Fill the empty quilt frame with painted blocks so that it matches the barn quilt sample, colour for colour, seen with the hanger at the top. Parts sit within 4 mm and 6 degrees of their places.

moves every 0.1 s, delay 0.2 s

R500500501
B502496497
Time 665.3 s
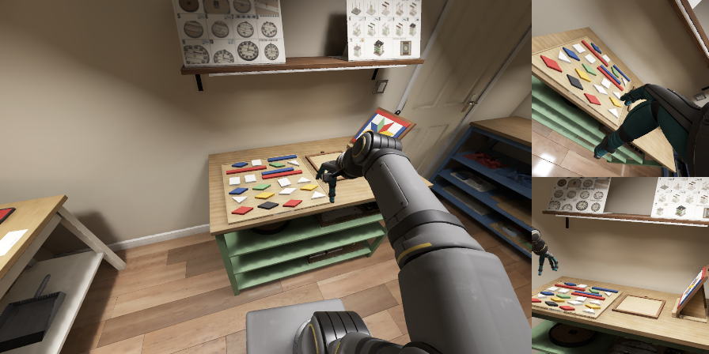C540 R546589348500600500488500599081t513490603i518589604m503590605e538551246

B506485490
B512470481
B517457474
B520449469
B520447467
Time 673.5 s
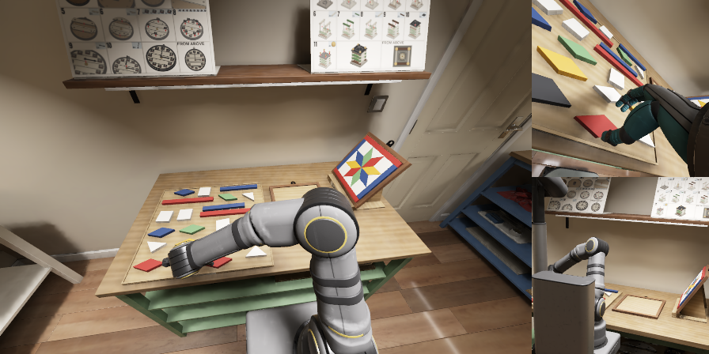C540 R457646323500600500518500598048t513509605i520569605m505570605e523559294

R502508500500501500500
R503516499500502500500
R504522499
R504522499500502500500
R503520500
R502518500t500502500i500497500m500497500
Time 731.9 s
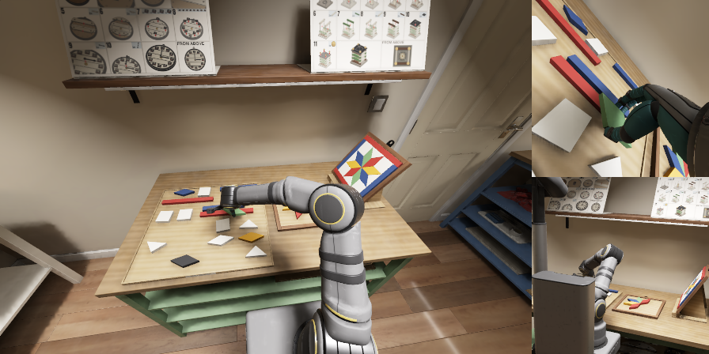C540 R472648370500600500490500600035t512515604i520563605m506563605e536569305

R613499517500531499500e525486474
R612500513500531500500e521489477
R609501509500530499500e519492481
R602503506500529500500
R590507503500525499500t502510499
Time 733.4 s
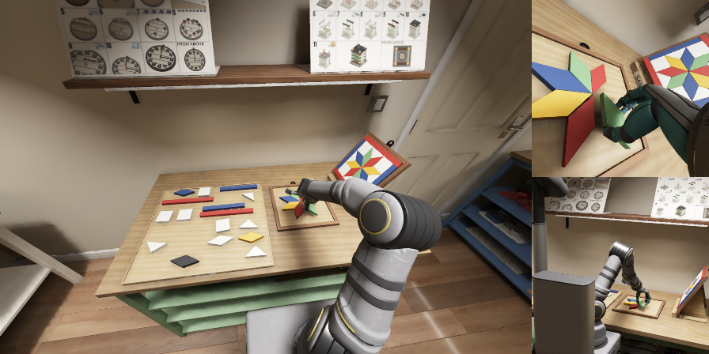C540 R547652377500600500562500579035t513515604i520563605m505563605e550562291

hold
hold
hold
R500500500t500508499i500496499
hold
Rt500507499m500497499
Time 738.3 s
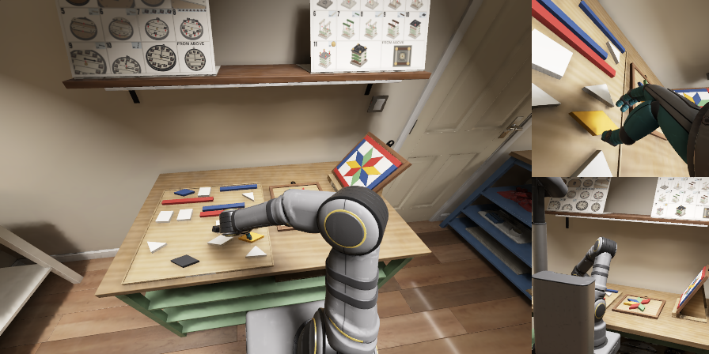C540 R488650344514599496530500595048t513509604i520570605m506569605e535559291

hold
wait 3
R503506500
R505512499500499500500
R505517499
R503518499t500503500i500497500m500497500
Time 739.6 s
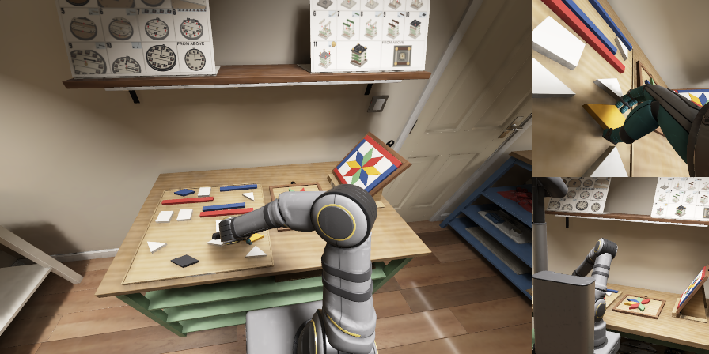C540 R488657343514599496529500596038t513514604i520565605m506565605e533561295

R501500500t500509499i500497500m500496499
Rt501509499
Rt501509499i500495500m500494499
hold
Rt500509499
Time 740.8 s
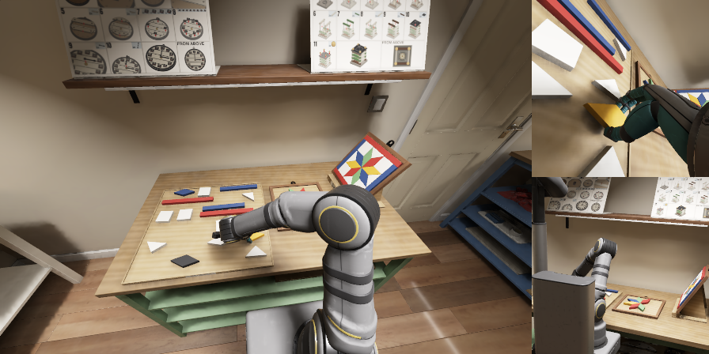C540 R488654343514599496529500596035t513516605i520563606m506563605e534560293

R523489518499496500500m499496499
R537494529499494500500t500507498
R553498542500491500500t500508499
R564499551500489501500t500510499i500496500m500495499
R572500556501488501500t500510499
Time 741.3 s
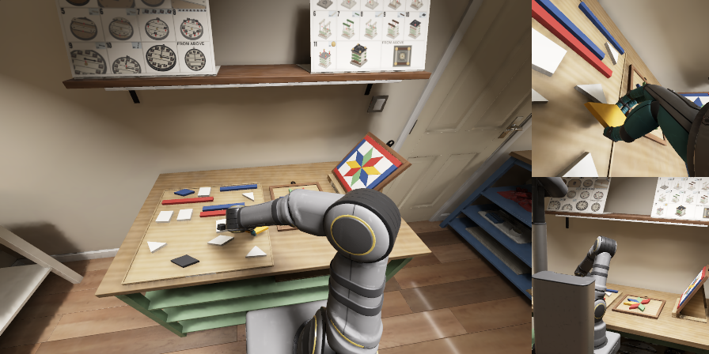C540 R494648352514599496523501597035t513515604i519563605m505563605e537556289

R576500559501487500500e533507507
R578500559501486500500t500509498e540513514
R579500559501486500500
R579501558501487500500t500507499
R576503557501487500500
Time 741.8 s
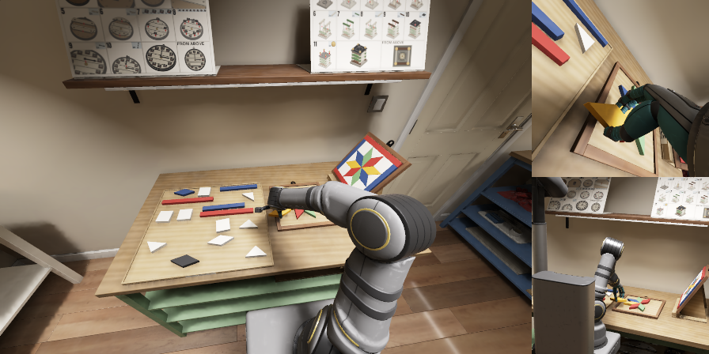C540 R518648372514599498508501600035t513516605i520564606m505563605e546558291

R569507551501488500500t500508499
R560510544500490500500t500509498e545540521
R545510533501493500500m500496499e534535516
R531508522501495500500e523526511
R517505512
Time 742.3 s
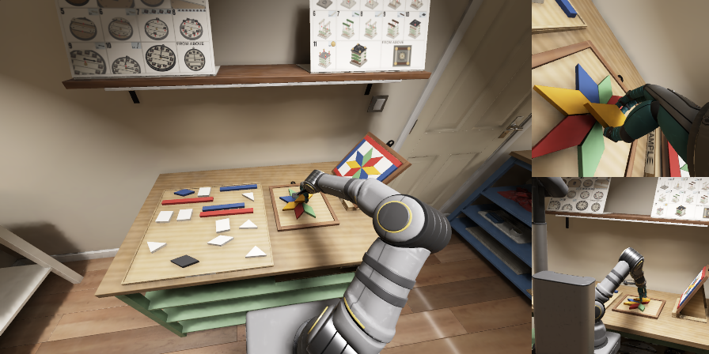C540 R548650390514599500492501600035t513515605i520563606m505563605e566570295

hold
Rt500510499i500496499m500495499
hold
hold
hold
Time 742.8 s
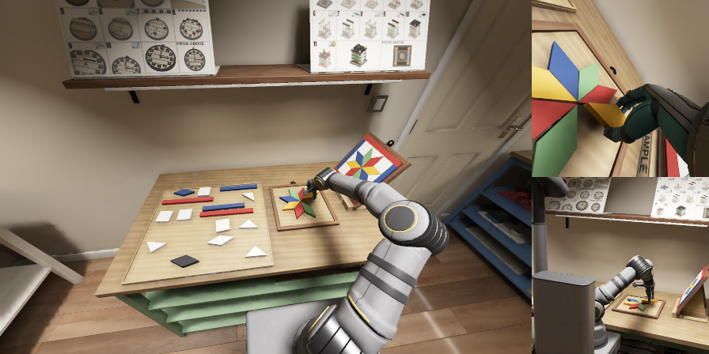C540 R556652396514599502488500599035t513516604i520563605m505563605e572577298

hold
R499503501500499500500
R498507501
R498510501
R498512501
R498511501t500509499
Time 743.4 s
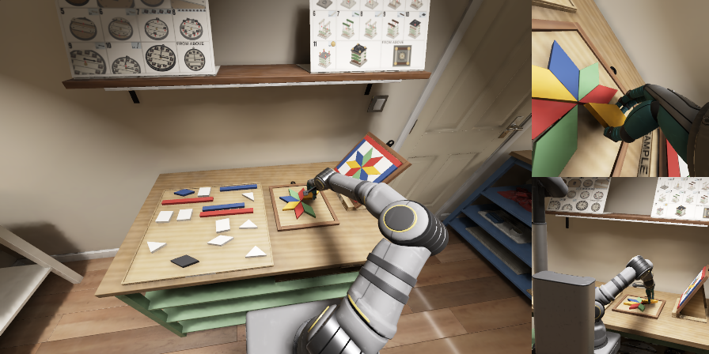C540 R556653396514599502487500599035t513516605i520563605m505563606e572577298

R498509500
R498506500
R498503500t500506499i500497500m500497499
R498502500t500502500i500499500m500499500
Rt500499500i500501500m500501500
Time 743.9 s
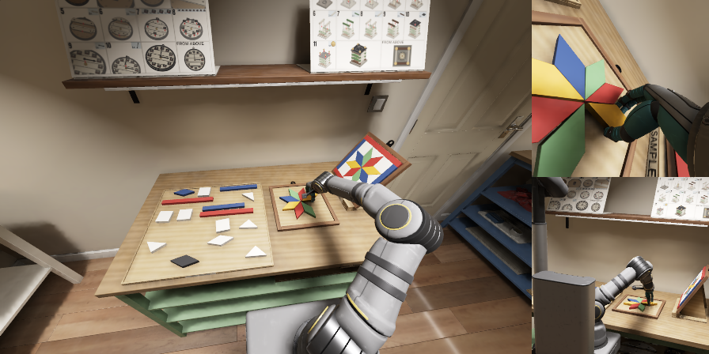C540 R555657396514599502487500599035t513515605i520563605m505563606e571578300

Rt500499500i500501500m500501500
Rt500498500i500502500m500502500
Rt500498500i500503500m500503500
Rt500495500i500505500m500505500
Rt500497500m500503500
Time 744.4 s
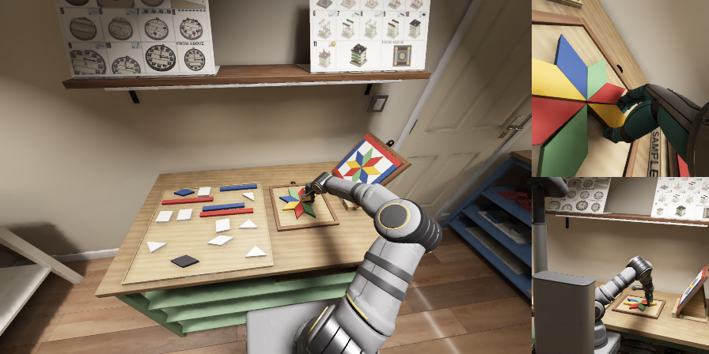C540 R555657396514599502487500599039t513513605i520565605m505565606e571578300

hold
R500499500
R500494500
R500487500
R500481500
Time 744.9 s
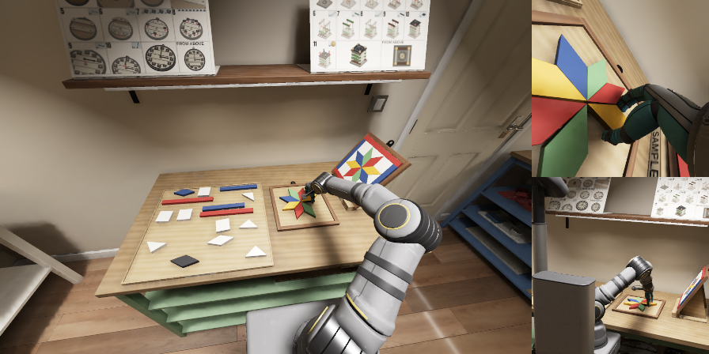C540 R555657396514599502487500599046t512510605i520569605m506569606e571578300

R500477500t500499500m500501500
R501479500
R501483501
R500489501
hold
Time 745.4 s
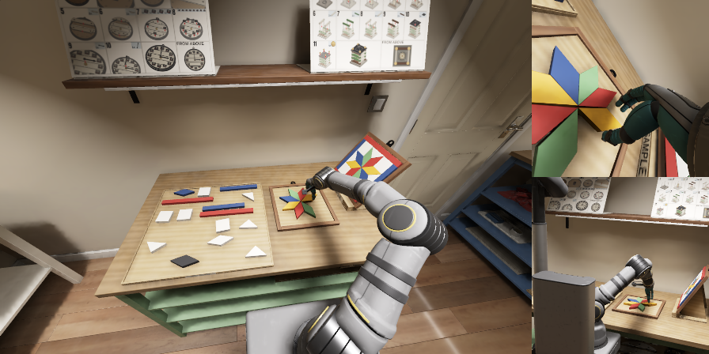C540 R555650396514599502487500599047t512509605i520569605m506569606e571576298

hold
hold
hold
B500503500
B501510500
B501522500
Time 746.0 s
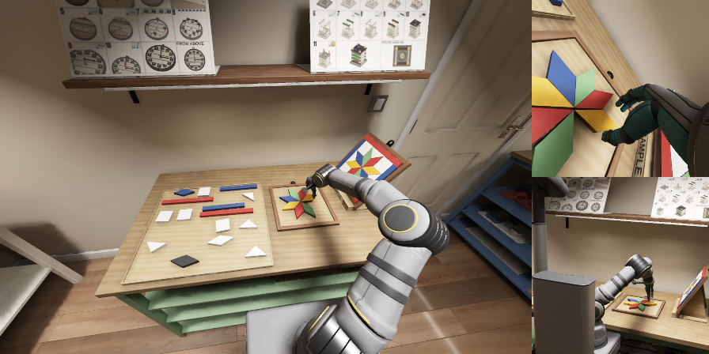C540 R555648396514599502487500599047t512509605i520569605m506569606e571576297

B502534500
R498499499500500499500 B503545501
B503553501
R499500500 B503560500
B503565500
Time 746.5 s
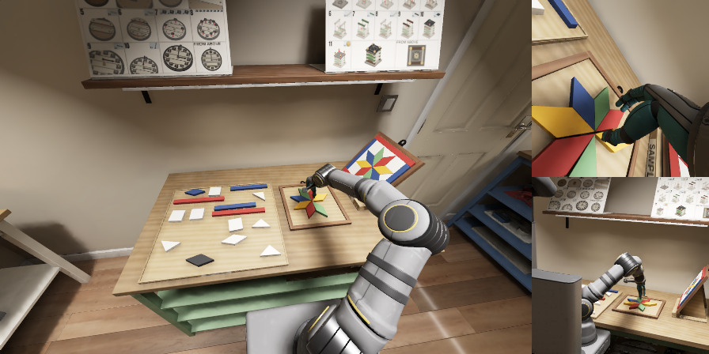C540 R549647396514599502486500599047t512509605i520569605m506569606e568575297

B504568500
B504567500
B504565500
B503561501
B503554501
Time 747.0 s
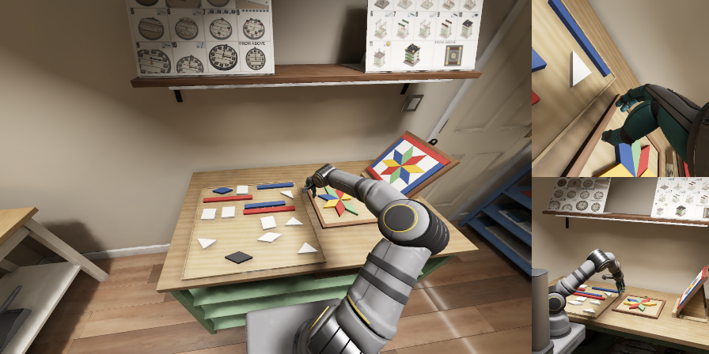C541 R546651397514599502487500599047t512509605i520569605m506569606e564578298

B503546500
B502536500
B501524500
B500512500
hold
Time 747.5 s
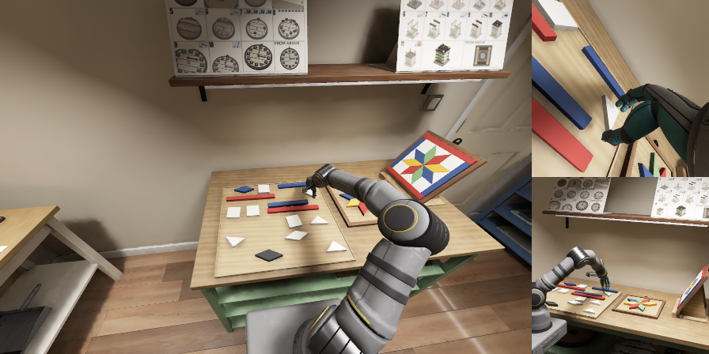C540 R552646399514599502486500599047t512509605i520569605m506569606e571573300

hold
hold
hold
R495500501500501500500
R488500502500502501500
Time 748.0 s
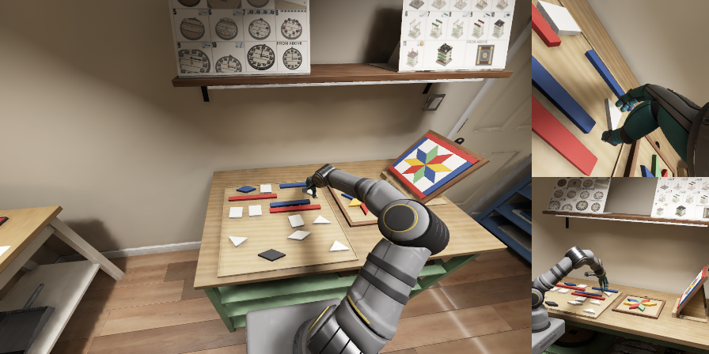C540 R555647396514599502486500599047t512509605i520569605m506569606e572574298

R472500505500504501500
R457500508500507502500
R439499512500510503500
R426499514500512504500e460503526
R417499516500513504500e456509530
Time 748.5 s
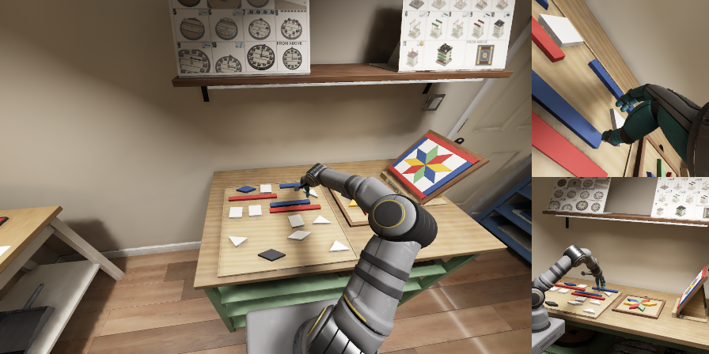C540 R546647398513599501491500600047t512509605i520569605m506569606e568573300

R412500516500514504500
R410499516500514504500
R410500516501514505500
R410499516501514505500
R413500515502514505500
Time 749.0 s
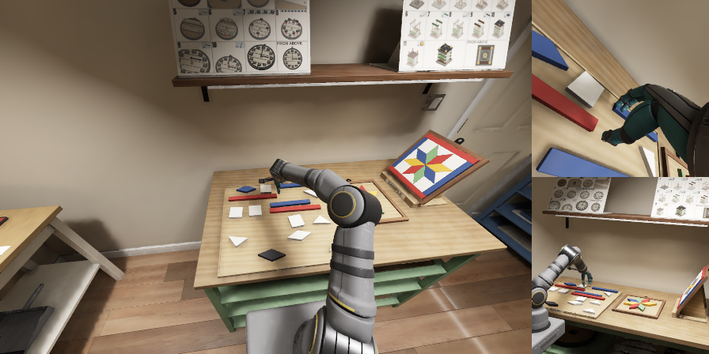C540 R513647404507600499509501600047t512509605i520569605m506569606e550577311

R421502514502512504500
R432504512502510503500
R449505509501508502500
R466506505
R482504502501503501500
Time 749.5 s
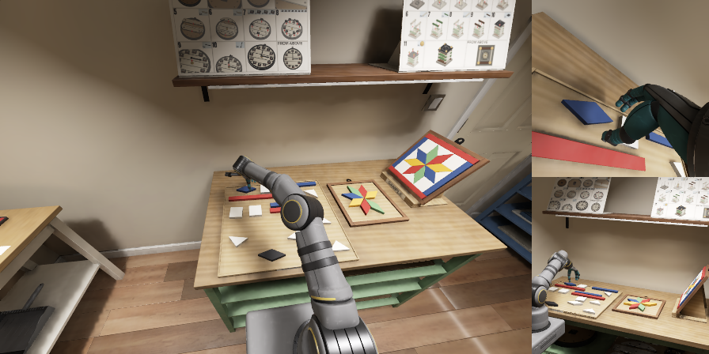C540 R482648410501600499526500597047t512509605i520569605m506569606e525591320

hold
R498500501
hold
hold
hold
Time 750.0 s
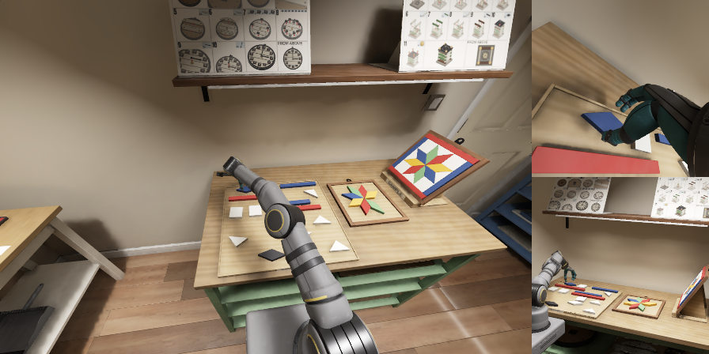C540 R475649410500600500529500596047t512509605i520569605m506569606e515600320

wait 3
R502499500
hold
hold
R501499499
hold
hold
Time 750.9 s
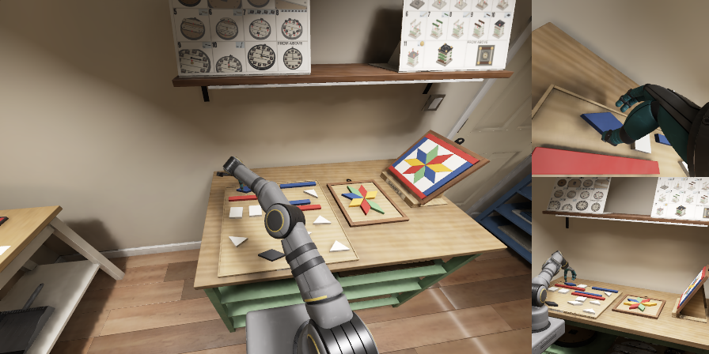C540 R475649411500600500529500596047t512509605i520569605m506569606e515600320

hold
R504506500
R507513501
R508517501
R506518500t500502500i500497500m500497500
R503514500t500504500i500495500m500494500
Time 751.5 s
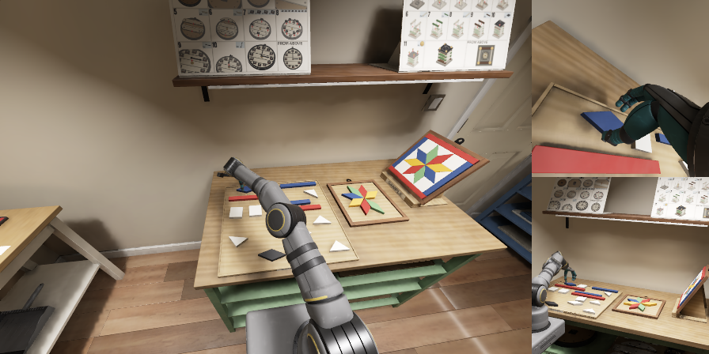C540 R476650410500600500529500596047t512509605i520569605m506569606e516599320

R501509500i500495500
Rt500504500i500495500m500495500
Rt500505500
Rt500503499i500499500m500498499
Rt500506499i500498500m500496499
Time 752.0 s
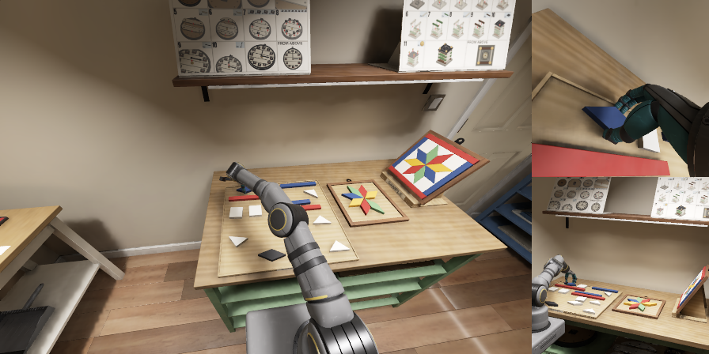C540 R477656411500600500529500596038t513513605i520564605m506564606e517600321

Rt501509498i499496499m500495498
hold
Rt501510499i499495499m500494499
hold
Rt500510499
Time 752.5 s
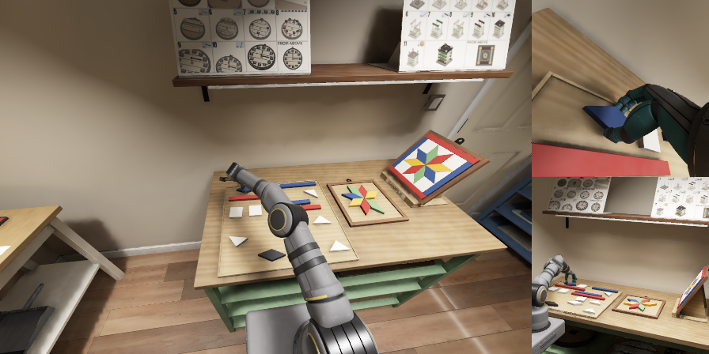C540 R477656411500600500529500596035t513515604i520563605m506562605e517600321

R501493500
R501486500e503497499
R502479500e504496500
R503477499e505493499
R507480499t500509499i500496500e507490499
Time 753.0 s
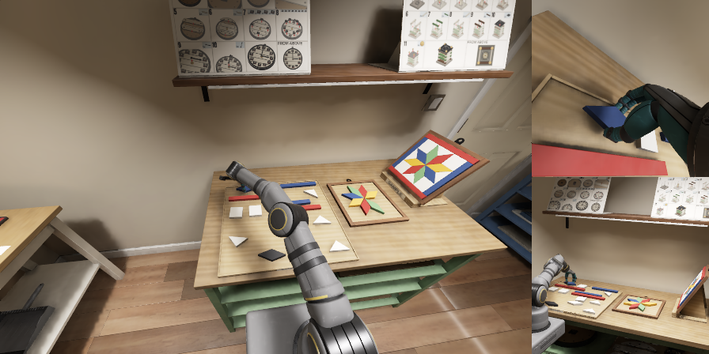C540 R477654411500600500529500596035t513515605i520562605m506562606e517600321

R513484499
R528490497500502500500t500508499
R546495495500503500500m499496499
R567497492500504500500t500507499i500497499
R584499489499505500500t500506499
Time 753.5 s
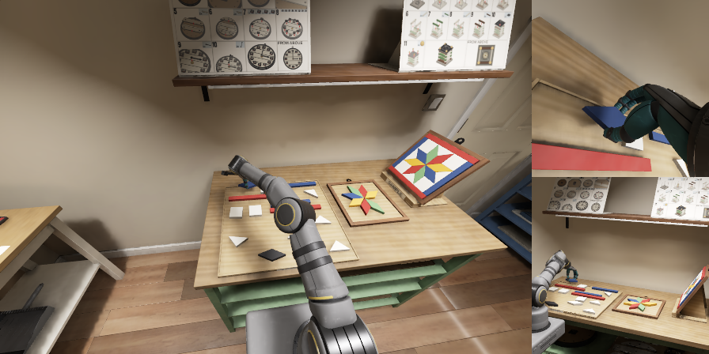C540 R482647410500600500530500595035t513514605i520562605m506562606e521595320

R596499487499506501500i500498499m500497499e561462481
R604500485499507500500t500507499m500496499e559467476
R608500485499508500500t500509499i500496500m500495499e555472473
R609500484499508500500t500510499e550477472
R609500485499507500500i500495500e545483472
